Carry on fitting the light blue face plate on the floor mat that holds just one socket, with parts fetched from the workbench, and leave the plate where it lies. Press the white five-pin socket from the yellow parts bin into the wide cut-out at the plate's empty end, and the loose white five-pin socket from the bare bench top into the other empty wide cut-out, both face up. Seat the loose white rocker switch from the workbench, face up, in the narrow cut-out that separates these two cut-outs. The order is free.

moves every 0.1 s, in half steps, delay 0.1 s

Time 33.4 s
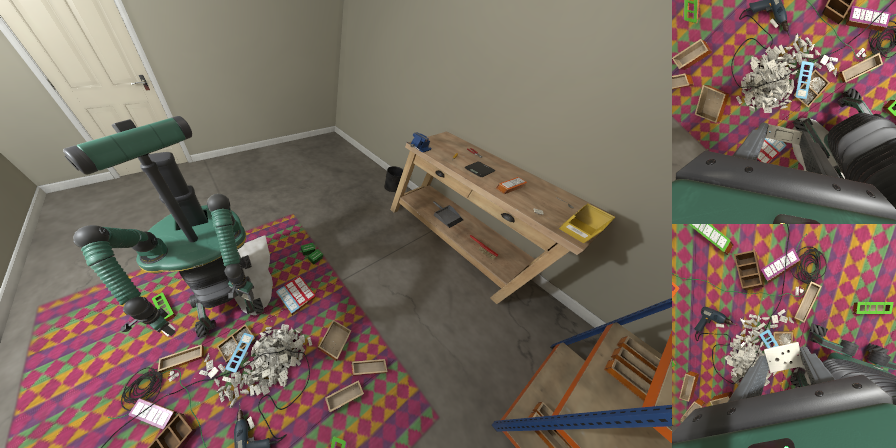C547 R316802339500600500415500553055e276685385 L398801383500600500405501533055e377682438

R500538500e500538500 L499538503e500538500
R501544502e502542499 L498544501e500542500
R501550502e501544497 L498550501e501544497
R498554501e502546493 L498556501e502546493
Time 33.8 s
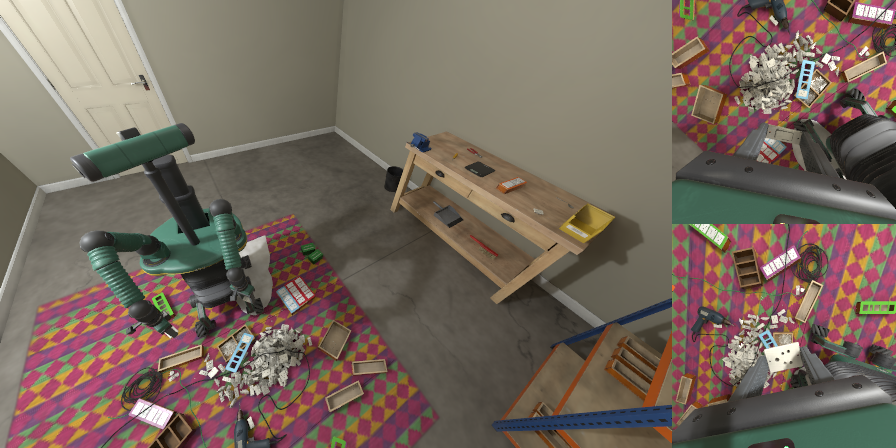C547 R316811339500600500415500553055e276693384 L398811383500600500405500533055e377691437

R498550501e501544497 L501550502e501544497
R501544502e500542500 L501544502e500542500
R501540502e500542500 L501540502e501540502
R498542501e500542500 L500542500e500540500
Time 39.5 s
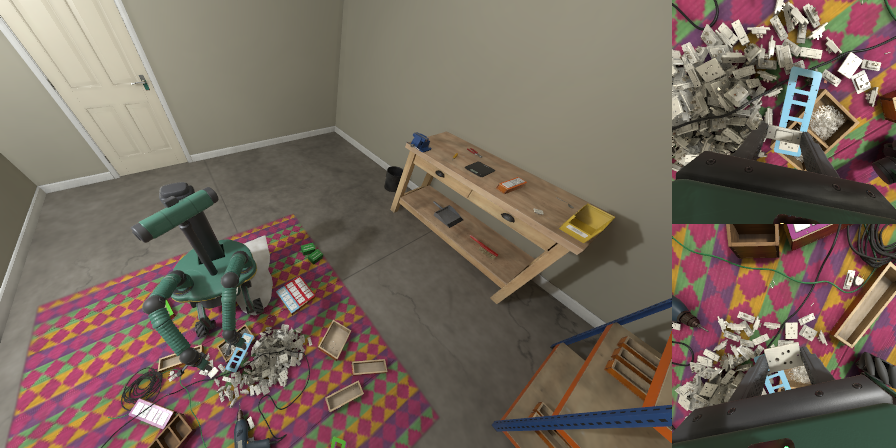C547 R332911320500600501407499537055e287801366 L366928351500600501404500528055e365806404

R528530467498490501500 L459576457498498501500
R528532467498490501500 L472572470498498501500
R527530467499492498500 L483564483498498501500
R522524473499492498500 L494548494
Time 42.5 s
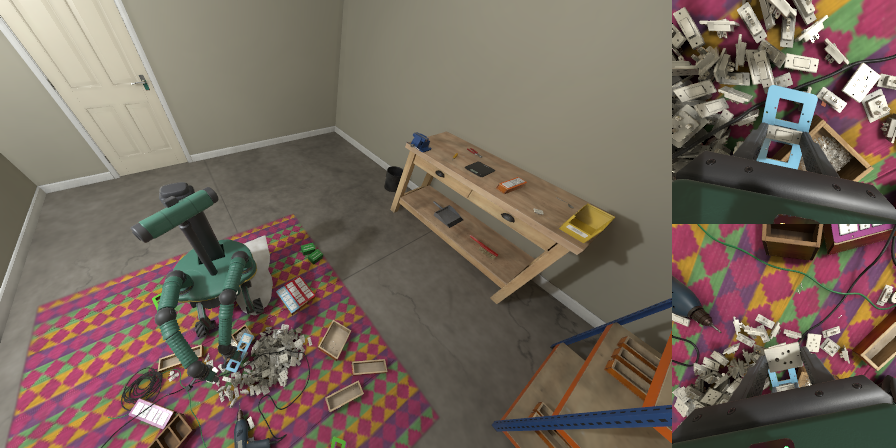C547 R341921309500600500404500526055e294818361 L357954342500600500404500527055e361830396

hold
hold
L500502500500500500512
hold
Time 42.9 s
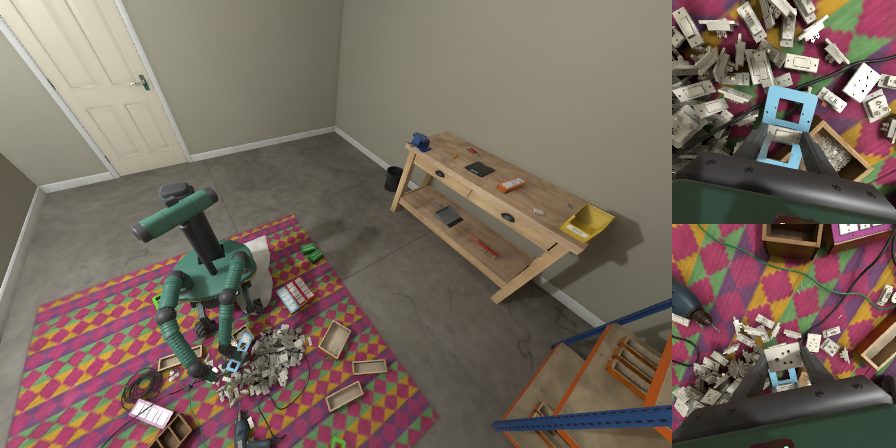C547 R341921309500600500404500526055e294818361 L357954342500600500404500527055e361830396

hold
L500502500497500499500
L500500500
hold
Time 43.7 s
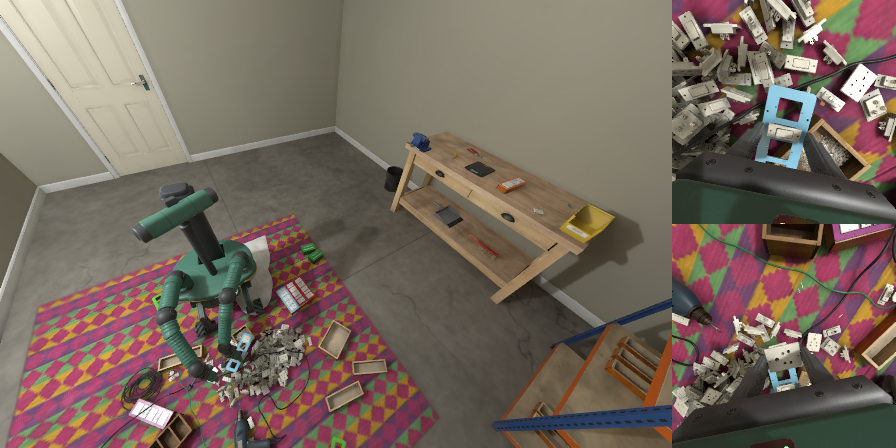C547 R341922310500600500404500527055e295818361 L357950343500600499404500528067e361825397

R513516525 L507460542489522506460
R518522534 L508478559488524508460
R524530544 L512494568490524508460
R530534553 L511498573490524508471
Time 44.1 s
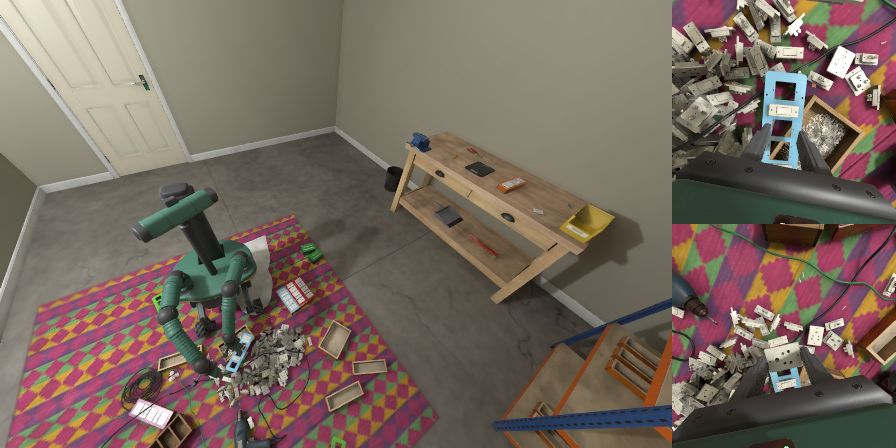C547 R345927317500600500404500526055e298817362 L359944354494599491410498543030e369811402

R532538559 L511498573490524508500
R532542559 L510500571488524508500
R529550551 L510508569488524508500
R524558544 L508520563490524508500
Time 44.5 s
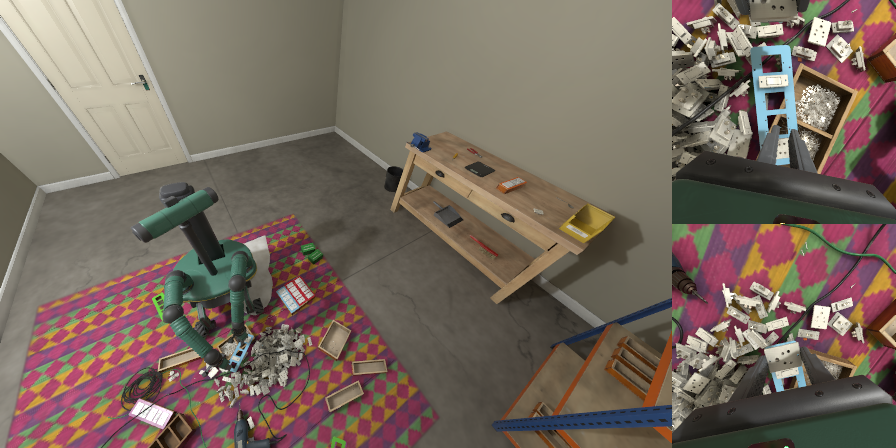C547 R352936328499600500404500527055e304819365 L362944369486598484419498559015e380806408

R518562534 L505532549490524508500
R512556521 L501538525488524508500
R505546509 L499536509488524508500
R501534504 L498528501490524508500
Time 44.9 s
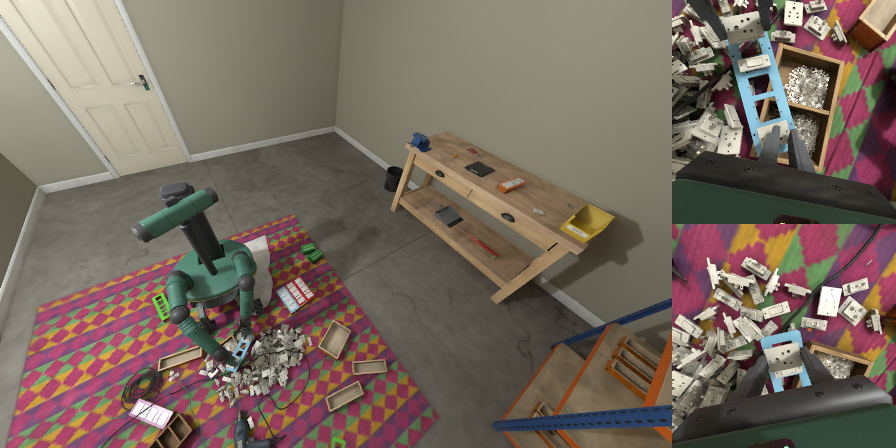C547 R355947333499600500404500527055e308826366 L362951376477595480431499573015e391813410

R501522502 L497518499491518505500
R500508500
L500502500498502501500
hold
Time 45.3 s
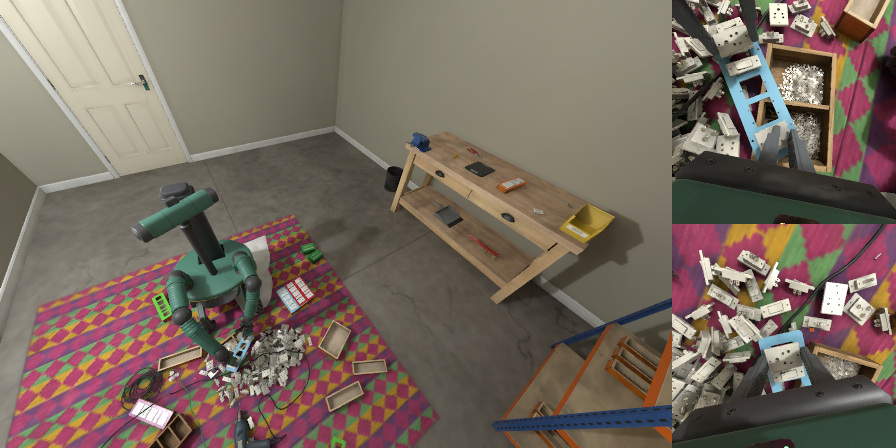C547 R355950334500600500404500526055e308828366 L362953376473594478438500578015e396817412

hold
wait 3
R500508500502500499500
R499516498
R499518498
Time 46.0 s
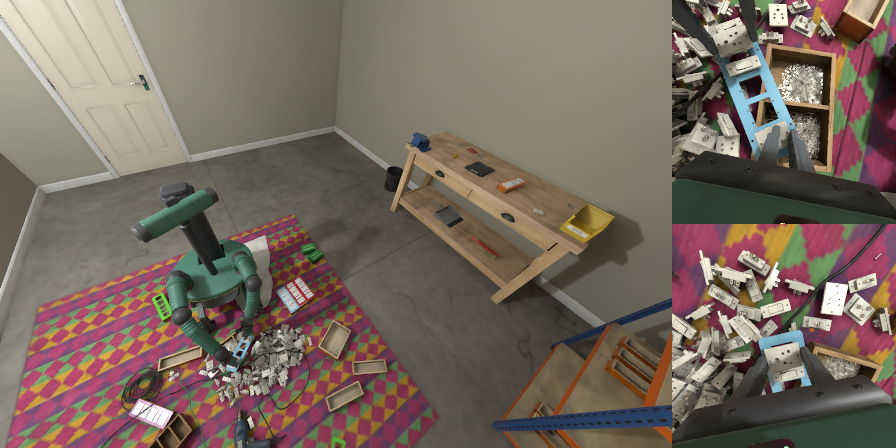C547 R355951334500600501404500526055e308830365 L362953376473594478438500578015e396817412

R500512500499500498500
R501510502 L501504502
R500512500
R500512500 L500506500
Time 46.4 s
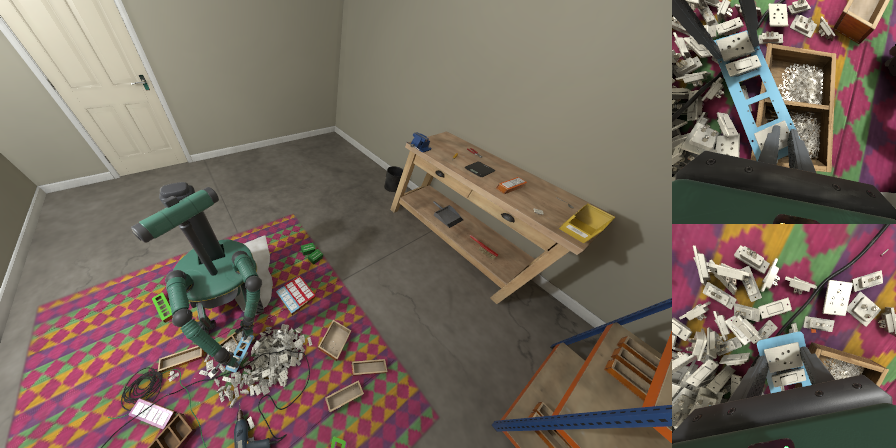C547 R355954334500600501404500526055e308832365 L362954376473594478438500578015e397817412

R500514500 L498508501
R500518500 L498510501
R498520501 L498512501
R498520501
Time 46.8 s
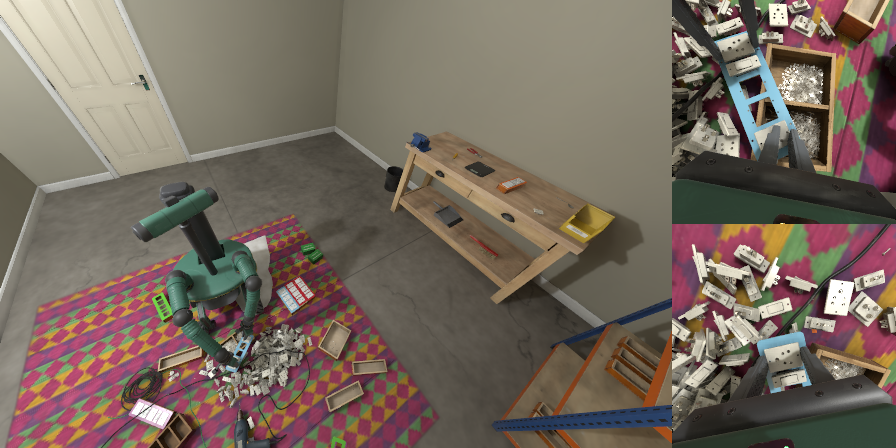C547 R355954333500600501404500526055e309833365 L362953376473594478438500578015e397817412

hold
hold
hold
R497522503 L499516503
R497528503499500503500 L499518503
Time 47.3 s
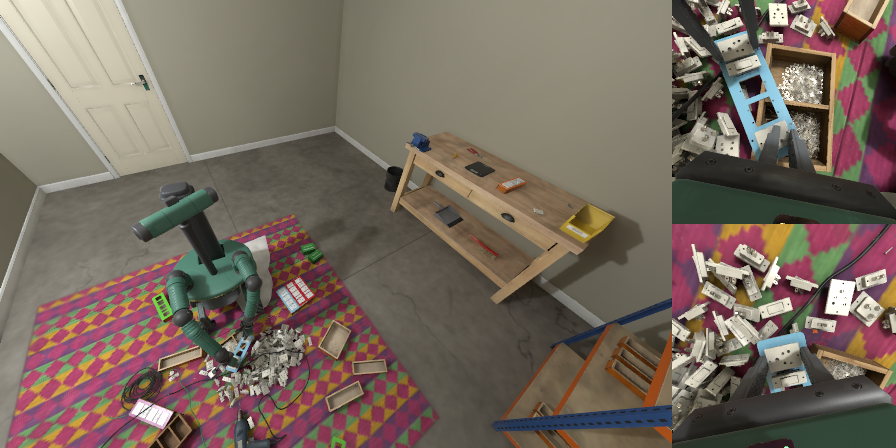C547 R355955333501600500404501526055e309833365 L362953376473594478438500578015e397817412

R497530503 L499520503
R497528503 L499520503
R495528504
hold
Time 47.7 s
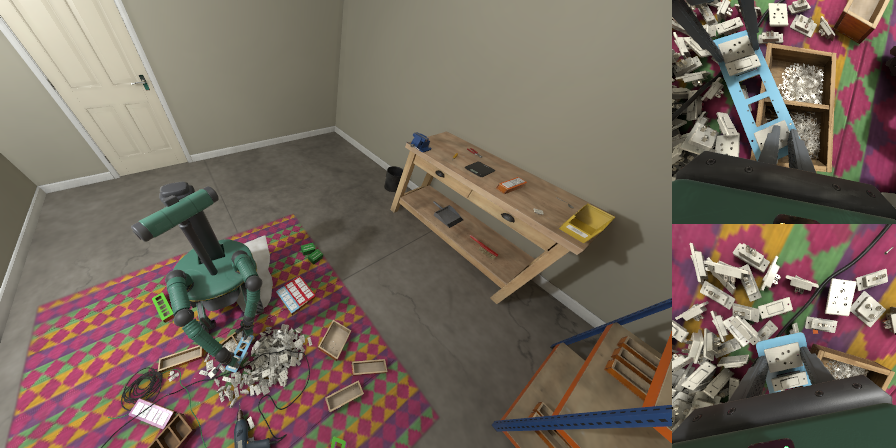C547 R355956333500600500404500526056e309834365 L362954376473594478438500578015e397818412

hold
R497518503 L499516503
R496510501 L499510503
R498504501 L499506503
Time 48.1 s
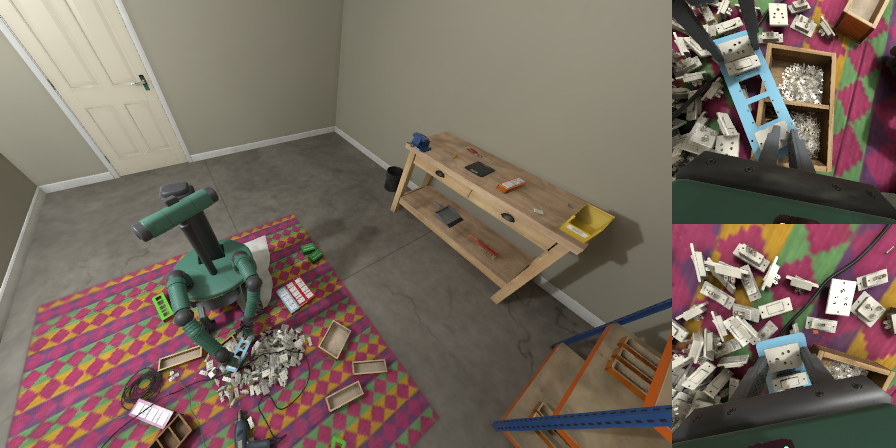C547 R355956333500600499404500526055e309834365 L362954376473594478438500578015e397817412

R498498501 L498504501
R504496499502496499500 L498502501500496500500
R511496496502490499500 L497502499500492500500
R517498494500486500500 L497502497500486500500
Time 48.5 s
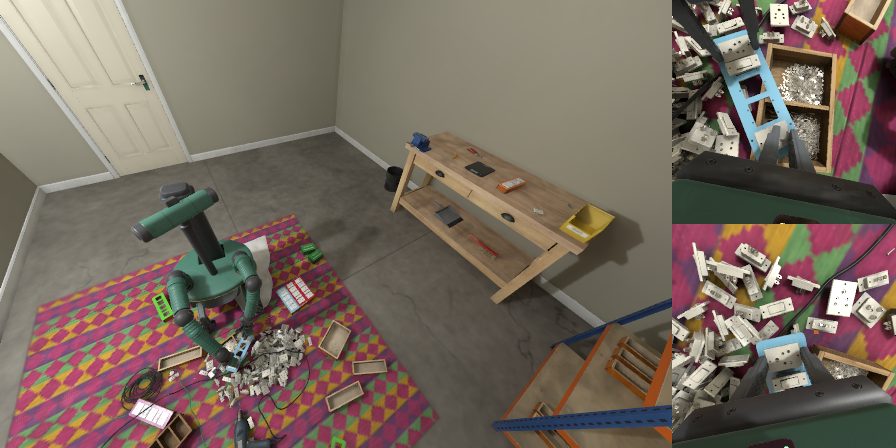C547 R356955333500600500403500523056e309834365 L362954376473594477435500576015e396817412

R521500493500482500500 L496504495500482500500
R523500494500482500500 L496504495500482500500
R524502496500482500500 L497504497502484499500
R518502496500486500500 L497504497502488499500
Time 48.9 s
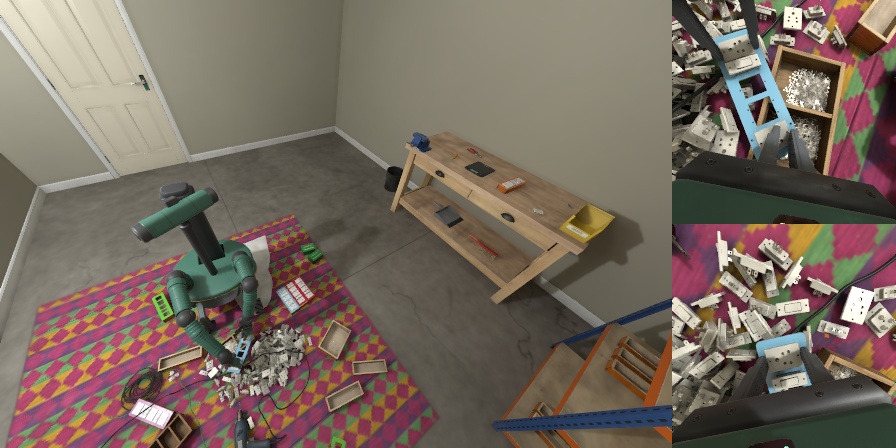C547 R361955332500600500401500510055e311838366 L361954375477594474426500568015e391815409

R509502497500492500500 L499504496500490500500
hold
R502500499
hold
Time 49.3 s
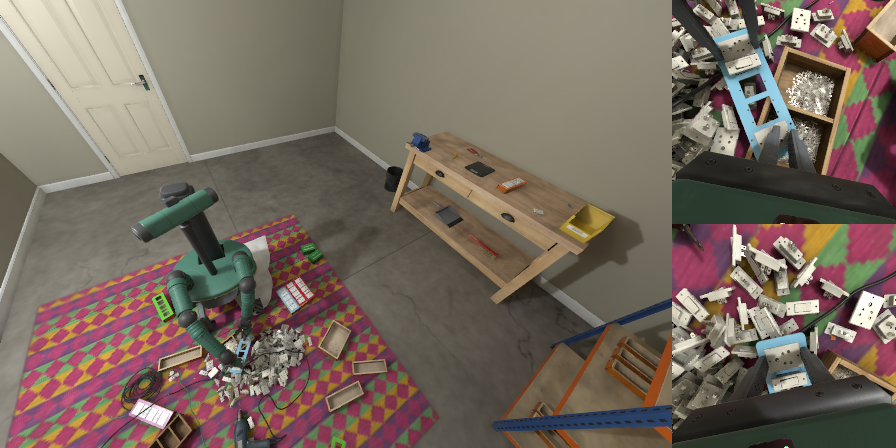C547 R362955331500600500400500506055e311840366 L361954374478594473423500564015e389815408

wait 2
R500504500
R500506500500500500511
hold
R498502501
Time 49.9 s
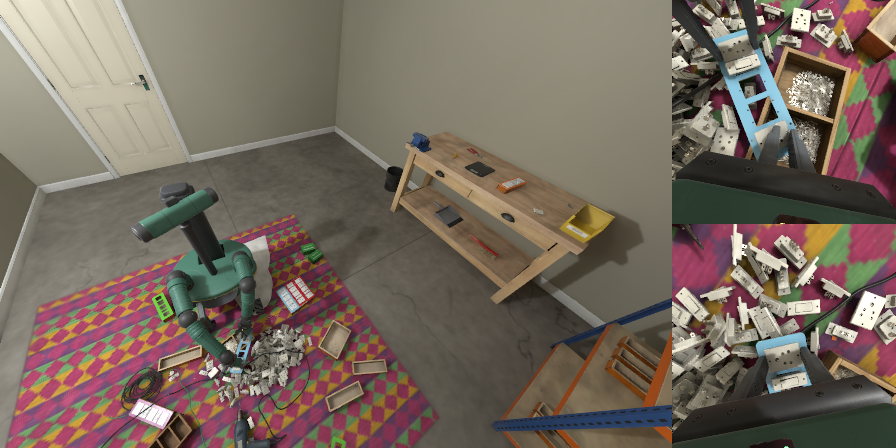C547 R362956331500600500400500506066e311840366 L361954374478594473423500564015e389815408

hold
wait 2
R500500500
R500490500
R501480502500500500472
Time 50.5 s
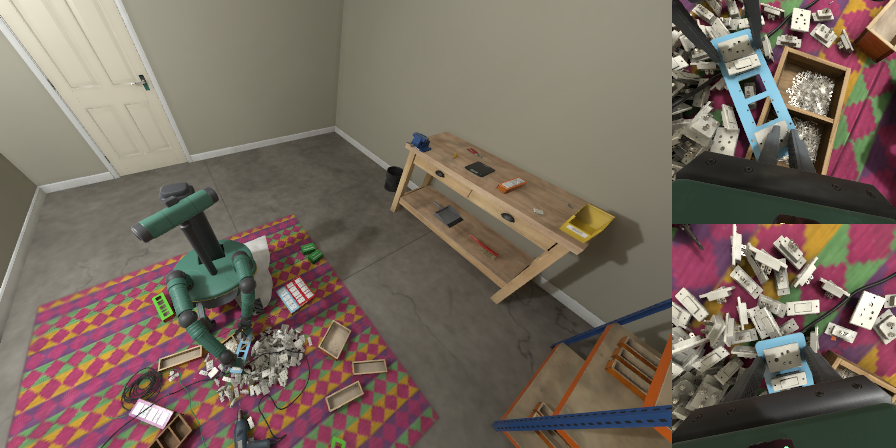C547 R362955331500600500400500506066e311839366 L361954374478594473423500564015e389815408

R500474513
R501476525
R501486533
R502498535
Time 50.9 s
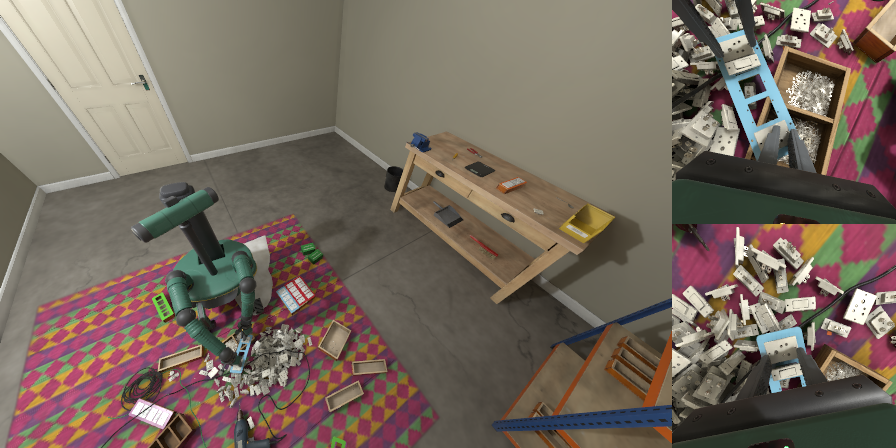C547 R363950335500600500400500506038e311832367 L361954374478594473423500564015e389815408

R502506529
R501506521
R500504513
hold
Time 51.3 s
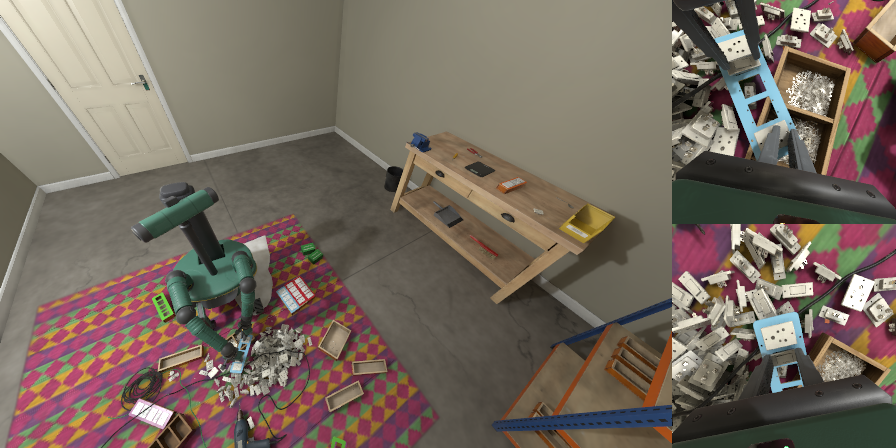C547 R363951340500600500400500506038e312830368 L361954374478594473423500564015e389815408

hold
hold
R500508500 L500500500
R502514499
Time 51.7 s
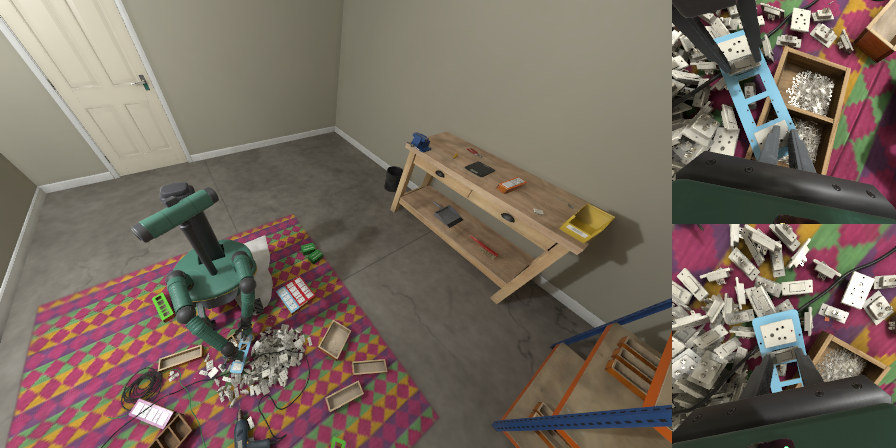C547 R363951340500600500400500506038e313831368 L361954374478594474423500564015e389815408

R500516500
R500512500 L500504500
R500512500 L498506501
R500514500 L498510501
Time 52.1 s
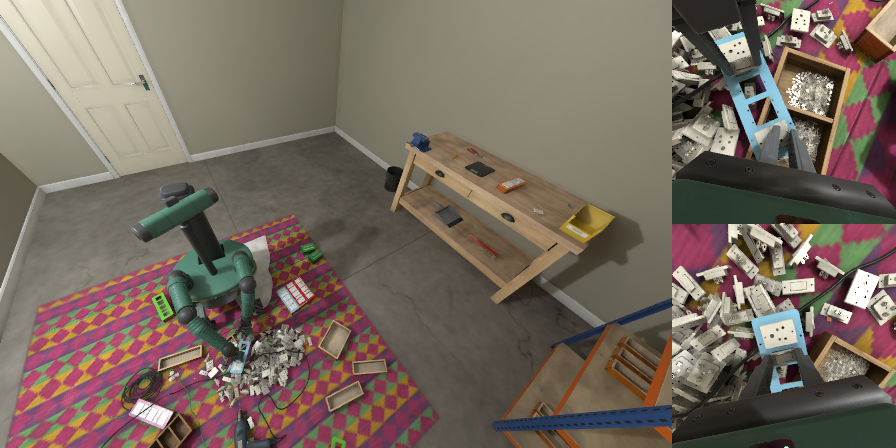C547 R363953340500600500400500506038e313833368 L361953374478594473423500564015e389815408

R498518501 L498512501
R498520501
hold
R499514503
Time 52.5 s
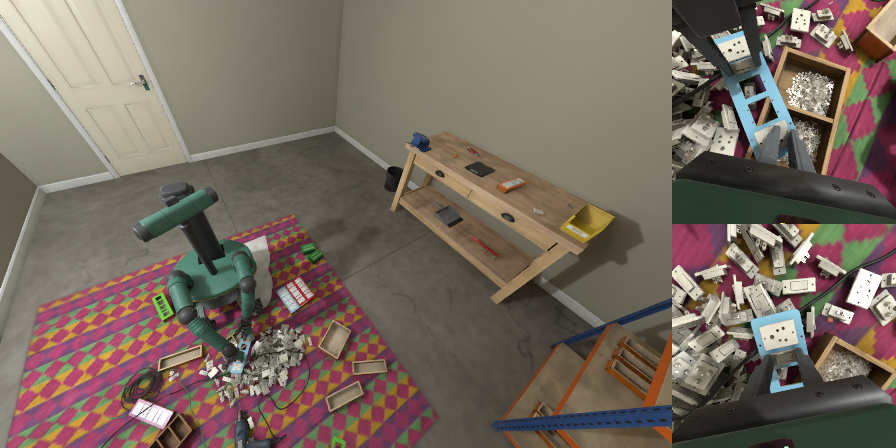C547 R363954340500600500400500506038e313834368 L361954374478594473423500564015e389815408

hold
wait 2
R497514503 L499514503
R497518503 L499516503
R497520503 L499516503
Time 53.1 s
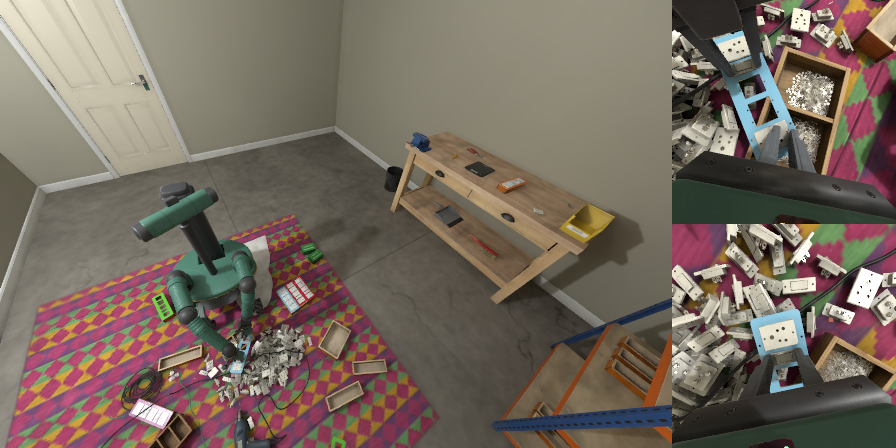C547 R363955340500600500400500506038e313834368 L361954374478594473423500564015e389815408

R497524503 L499518503
hold
hold
hold
R497516503 L499514503
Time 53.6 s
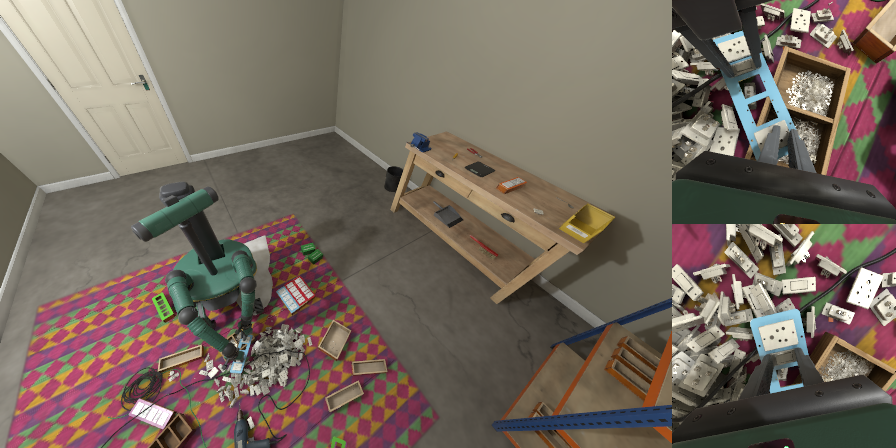C547 R363955340500600500400500506038e313835368 L361954374478594473423500564015e390816408

R499510503 L499508503
R498506501 L499506503
R498500501 L499502503
R498492501 L499498503
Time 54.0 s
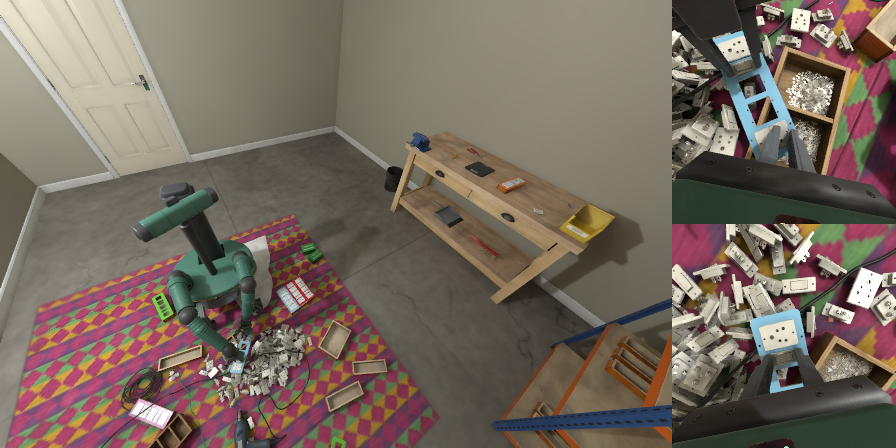C547 R363955340500600500400500506039e313834368 L361954375478594473423500564015e389815408

R500480500 L500494500
R500466500 L499490498
R500456500 L500490500
R500446500 L500488500
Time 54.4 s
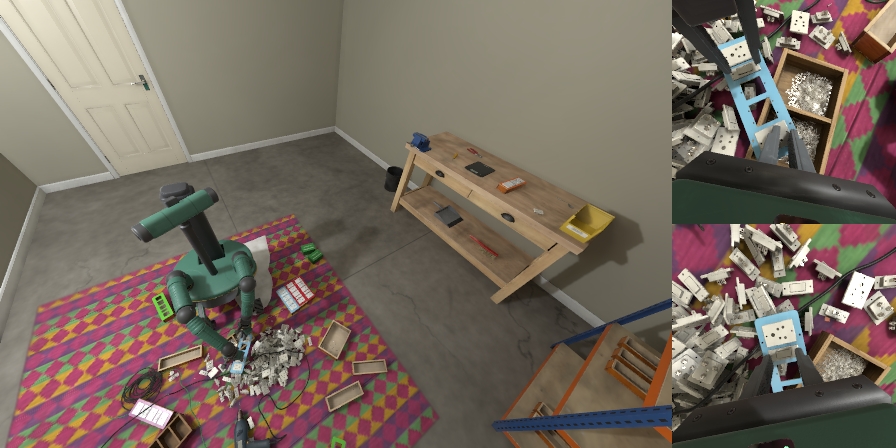C547 R363948340500600500400500506038e312828368 L361952374478594474423500564015e389813409

R498438501501506502538 L500486500
R483444500501532502500 L501474502502500499500
R465454498500560500500 L501462502503500497500
R449452495500576500500 L500448500503500497500
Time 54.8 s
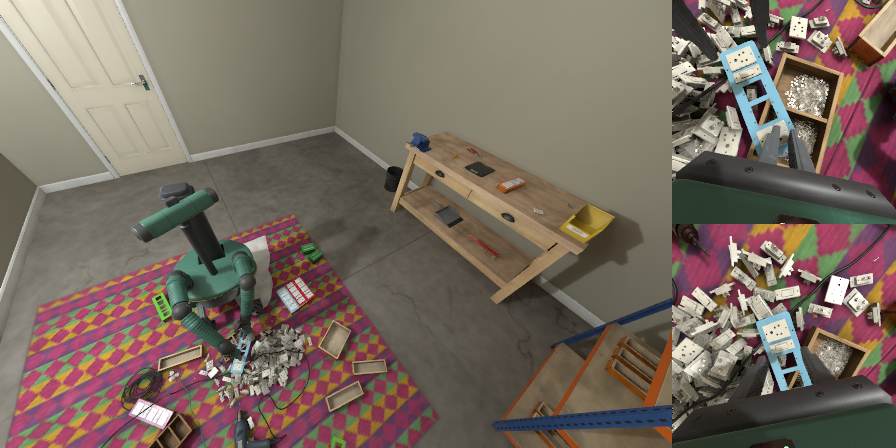C547 R359936340500600500404500529071e309816370 L361946375479594474423500564015e388807411

R441444496500578500500 L501440502503500497500
R437440495500578500500 L503434503503500497500
R435440496501578502500 L503434503505500496500
R435440496503578501500 L504436505
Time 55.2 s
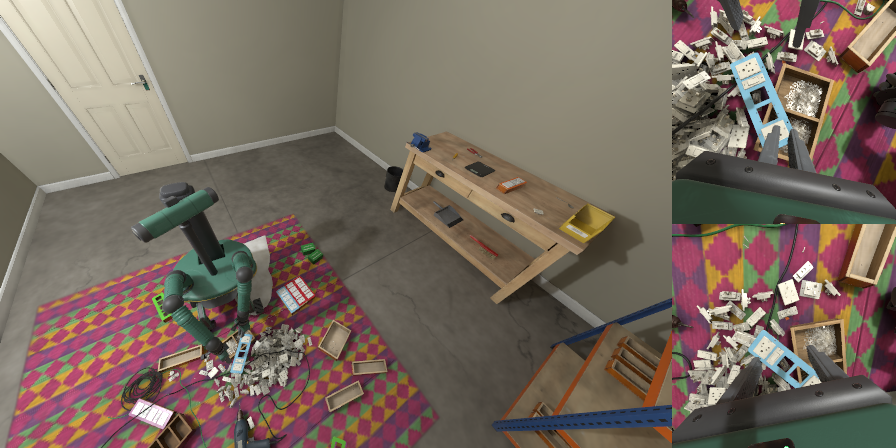C547 R346923339500600499436500577076e303801374 L362932375481595477423500564015e385795418

R434440494502578499500 L507436508504500499500
R435440496500578500500 L508436510505500496500
R437440495501578502500 L510436509
R437440495501578502500 L510436511504502499500
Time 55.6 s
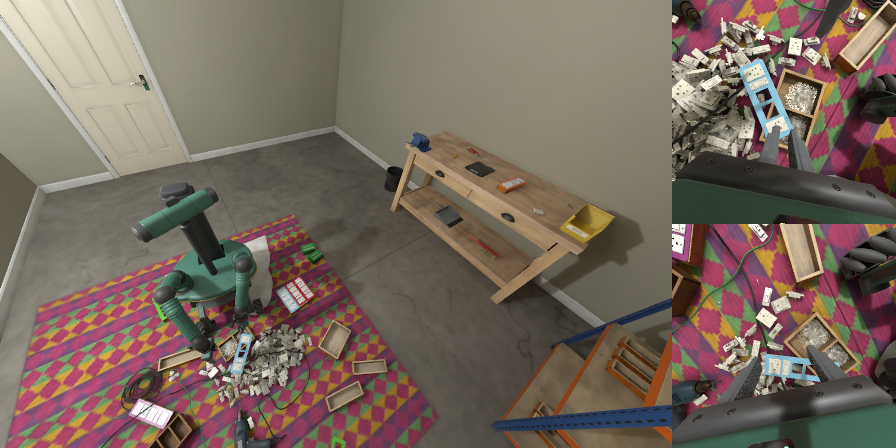C547 R333910338500600499489501599076e295788380 L363917377483596479423501564015e385784428

R437442495501578502500 L510436511506502498500
R435440496501576502500 L510436511505500496500
R435440496502576499500 L510438511503500497500
R435440496502578499500 L510438511504500499500
